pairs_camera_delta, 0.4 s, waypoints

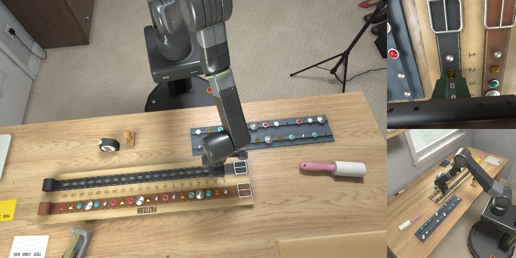R 78 147 901, 5 43 90, 9 90 -43, 14. Base. Camera 928, -5 -43 -90

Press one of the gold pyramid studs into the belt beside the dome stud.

position x=+0 y=+4 z=+8 rotation rx=-0.1 ry=+0.0 rz=+0.0 grip=-14 | base forward=+0 left=+0 turn_left=+0.0
